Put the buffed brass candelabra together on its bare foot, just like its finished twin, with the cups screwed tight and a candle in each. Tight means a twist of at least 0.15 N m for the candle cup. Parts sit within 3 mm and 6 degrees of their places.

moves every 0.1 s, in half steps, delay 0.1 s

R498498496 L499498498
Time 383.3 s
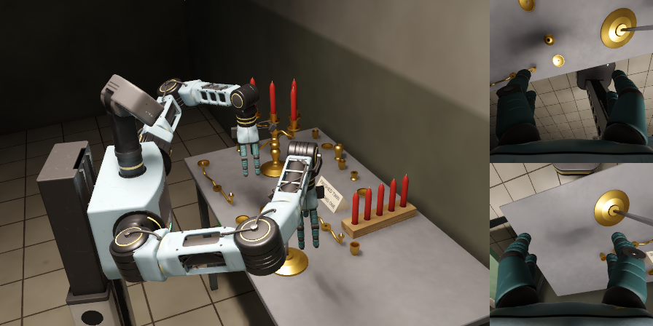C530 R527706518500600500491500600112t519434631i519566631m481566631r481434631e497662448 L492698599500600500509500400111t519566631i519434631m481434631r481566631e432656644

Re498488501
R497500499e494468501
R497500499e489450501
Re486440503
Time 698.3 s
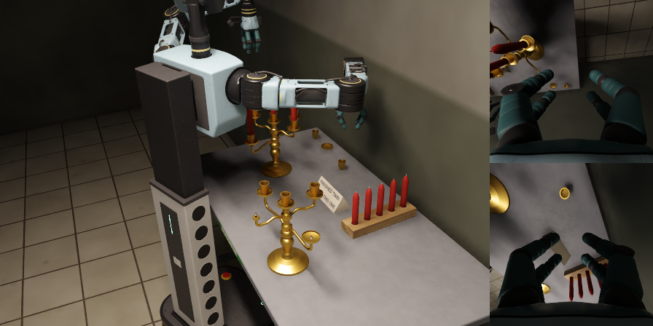C530 R586711678499600499600501503028t519477631i519521630m481522630r481479631e569648603 L498655758500600500477500597050t519533631i519467631m481467631r481533631e425622761

R486598590504394498500t500507498i500490497m500490497r500510497
R487608576504394498500t500499501i500503501m500503501r500497501
R489618559504396498500
R492624539502398499500e480550563
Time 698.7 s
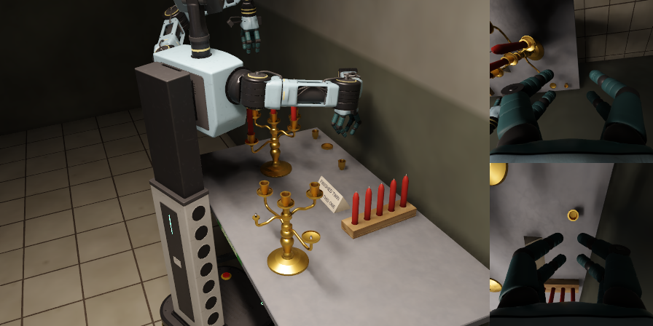C530 R584727690499600499583501555024t519479631i519519630m481519630r481481630e568655617 L498655758500600500477500597050t519533631i519467631m481467631r481533631e425622761

R495622523502402499500
R497602511502418499500
R498578505504436498500
R498548501
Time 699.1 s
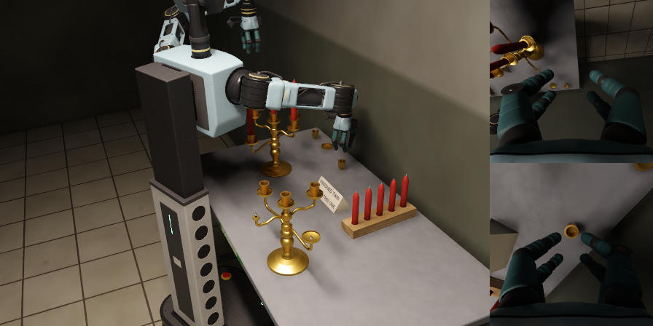C530 R583743694499600499550501587027t519478631i519521631m481522631r481479631e565661624 L498655758500600500477500597050t519533631i519467631m481467631r481533631e425622761

R497524499502480499500
hold
R499502498
hold
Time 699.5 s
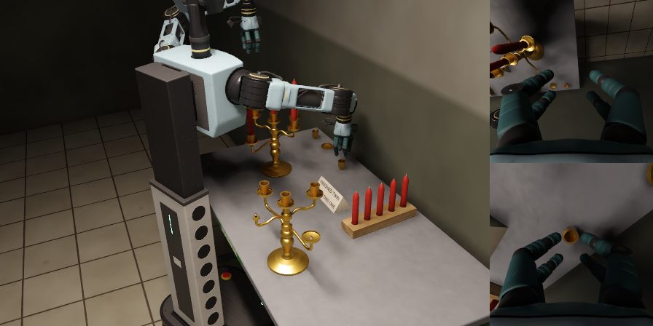C530 R583747694500600500542500591027t519478631i519521631m481522631r481479631e564663625 L498655758500600500477500597050t519533631i519467631m481467631r481533631e425622761

hold
hold
R496516497
R496532497
R494552497502498499500
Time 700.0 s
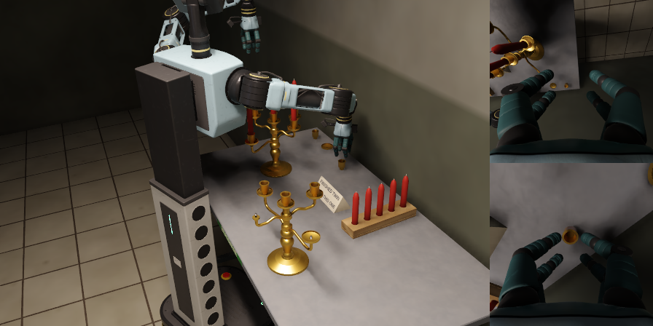C530 R583749694500600500542500591027t519478631i519521631m481522631r481479631e564664625 L498655758500600500477500597050t519533631i519467631m481467631r481533631e425622761

R495562498
R495560498
R496550497
R496532497
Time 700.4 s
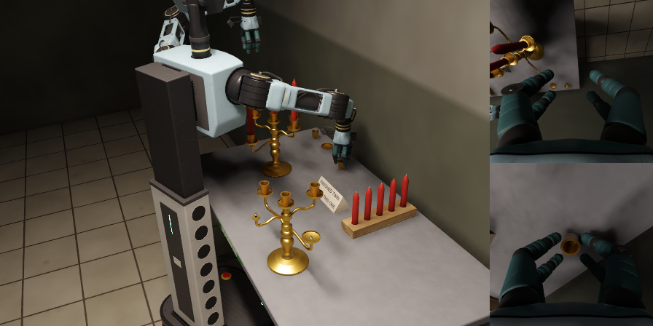C530 R583758694500600500541500591027t519478631i519521631m481522631r481479631e561669628 L498655758500600500477500597050t519533631i519467631m481467631r481533631e425622761

hold
R499506498
hold
hold
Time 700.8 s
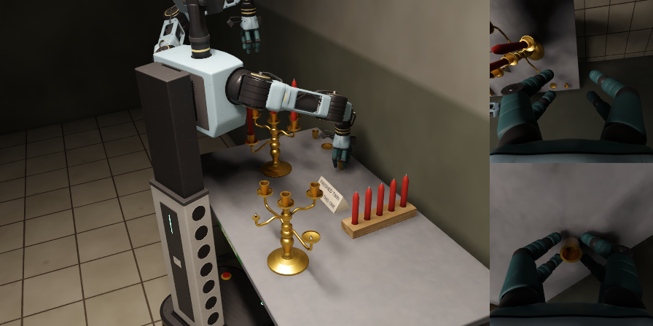C530 R583760694500600500541500591027t519478631i519521631m481522631r481479631e560670628 L498655758500600500477500597050t519533631i519467631m481467631r481533631e425622761

hold
Rt500506500i500496500m500495500r500505500
hold
Rt500506500i500495500r500505500
Rt500506500i500495500m500495500r500505500
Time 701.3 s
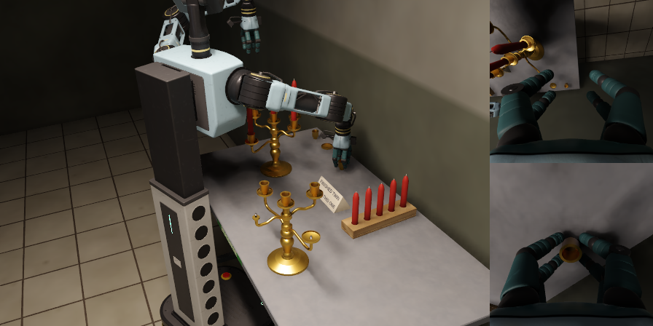C530 R583760694500600500541500591018t519484631i519518631m481517631r481483631e560670629 L498655758500600500477500597050t519533631i519467631m481467631r481533631e425622761

Rt500506500i500496500m500495500r500505500
Rt500506500i500495500m500495500r500505500
Rt500506499i500496500m500495500r500505500
Rt500506499i500495500m500495500r500505500
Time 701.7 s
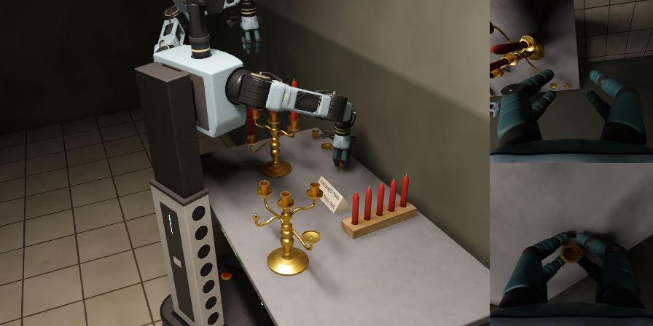C530 R583760694500600500541500591005t519491631i519512631m481512631r481488631e560670628 L498655758500600500477500597050t519533631i519467631m481467631r481533631e425622761

Rt500501500i500495500m500501500r500505500
Ri500499500m500499500r500501500
Rt499505498i500493497m500492497r500507497
Rt499510495i500486493m500484493r500514493
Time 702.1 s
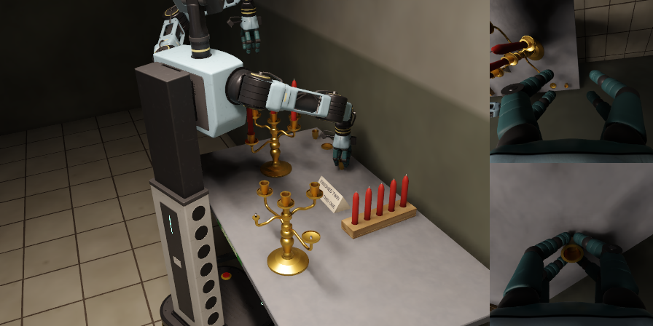C530 R583760694500600500541500591002t519493631i519510631m481511631r481491631e560670628 L498655758500600500477500597050t519533631i519467631m481467631r481533631e425622761

R499496498t500513493i500482490m500480490r500519490
R499478498i500483491
R498454496500494500500e514474492
R498418496500470500500e523454480
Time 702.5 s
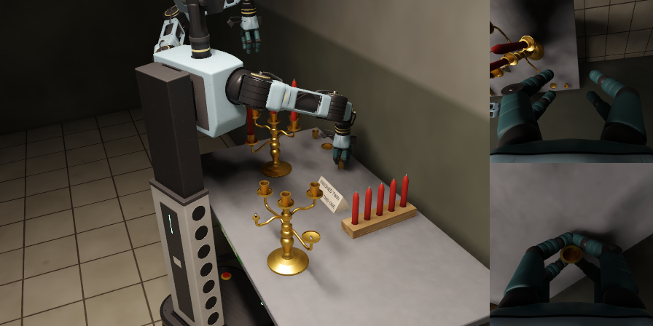C530 R583758694500600501541499591000t520496629i519508629m481507630r481493630e561669628 L498655758500600500477500597050t519533631i519467631m481467631r481533631e425622761

R498386496500442500500t499507497i500488494m500487494r500514493
R498362496500418500500t499509496i500486493m500485492r500515492
R501348493500404500500i500485492r500516491
R503342489498398501500m500484492
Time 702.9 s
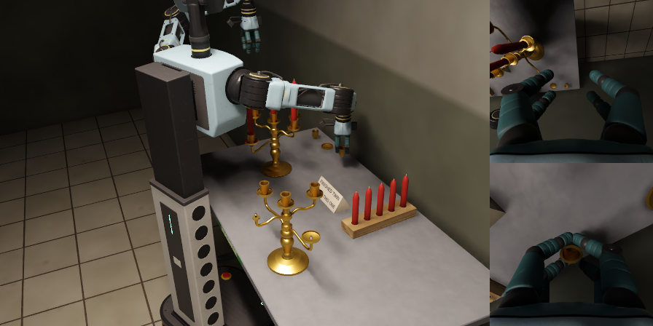C530 R583739694501600501508499600000t520496629i519508629m481507630r481493630e566659622 L498655758500600500477500597050t519533631i519467631m481467631r481533631e425622761

R505340484498396501500e518428467
R510342476497396499500e515428469
R514344467497396499500
R517348461498396501500
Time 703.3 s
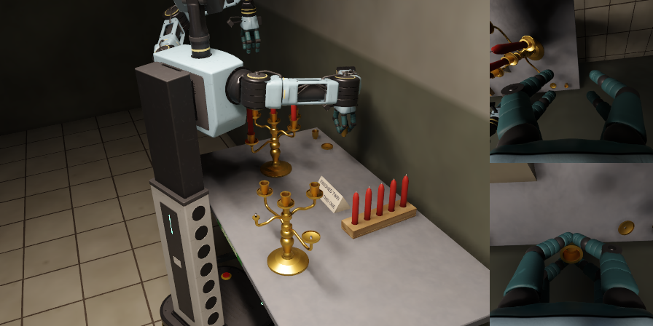C530 R584716691501600501455500589000t520496629i519508629m481507630r481493630e569648616 L498655758500600500477500597050t519533631i519467631m481467631r481533631e425622761

R518354458498400501500
R515376465498414501500
R511402471498434501500
R506438481498458501500
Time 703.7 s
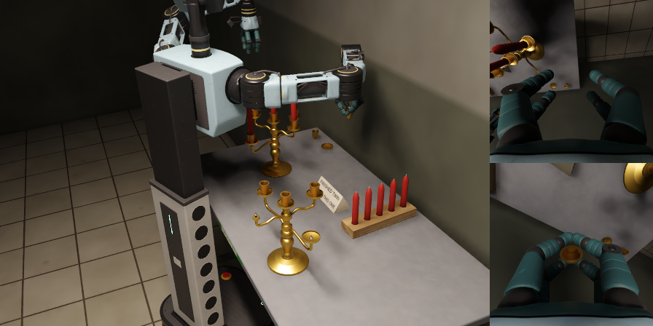C530 R587696685500600501419500559000t520496629i519508629m481507630r481493630e569641610 L498655758500600500477500597050t519533631i519467631m481467631r481533631e425622761

hold
hold
hold
hold
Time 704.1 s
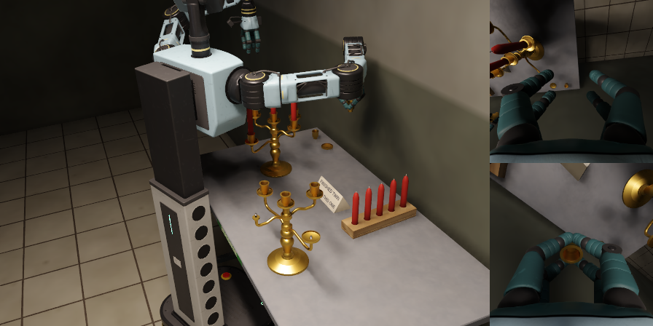C530 R587692684500600500414500551000t520496629i519508629m481507630r481493630e569640609 L498655758500600500477500597050t519533631i519467631m481467631r481533631e425622761

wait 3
B500500495
B499501487
B498502477
B497503468
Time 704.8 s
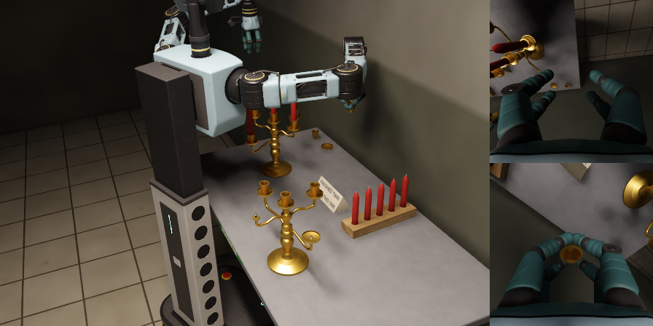C530 R588692681500600500415500553000t520496629i519508629m481507630r481493630e568640605 L501655757500600500479500598050t519533631i519467631m481467631r481533631e428622762

B497503459
B496504450
B496505442
B495506435
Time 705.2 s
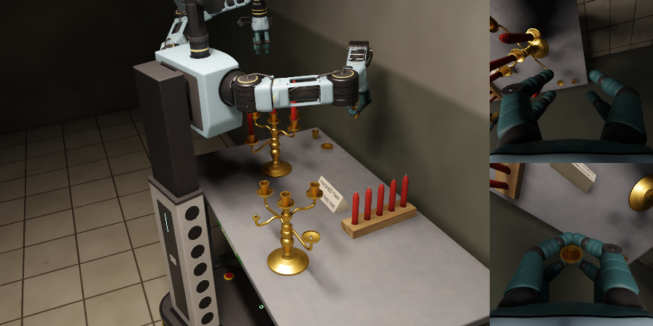C530 R590692664500600500422500563000t520496629i519508629m481507630r481493630e560640590 L512655750500600500491500600050t519533631i519467631m481467631r481533631e443622764

B495506429
B494506423
B494506419
B494507416
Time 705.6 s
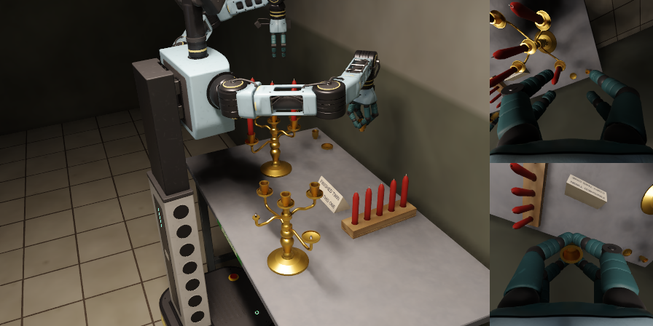C530 R589692635500600500437500578000t520496629i519508629m481507630r481493630e543640568 L530655735500600500512500599050t519533631i519467631m481467631r481533631e466622763

B494507415
B494508413
B493507414
B493507415
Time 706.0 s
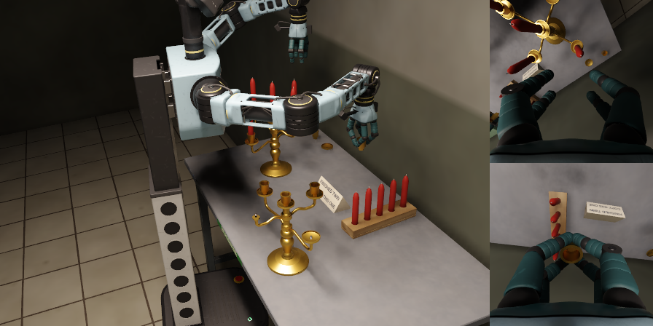C530 R579692601500600500458500591000t520496629i519508629m481507630r481493630e519640547 L547655713499600500536500593050t519533631i519467631m481467631r481533631e491622755

B494507418
B495507421
B495506426
B495505432
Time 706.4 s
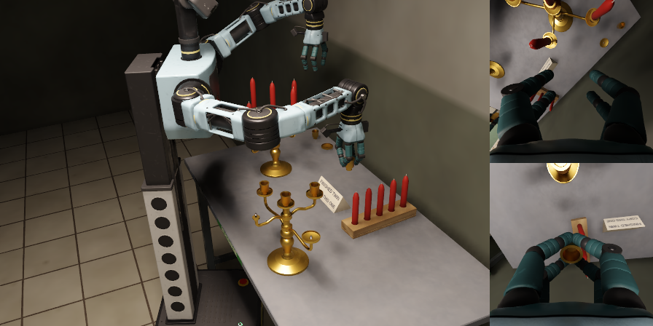C530 R563692573500600500480500598000t520496629i519508629m481507630r481493630e492640535 L557655688500600500556500583050t519533631i519467631m481467631r481533631e512622743

B495505439
B496505446
B496504454
B497503463
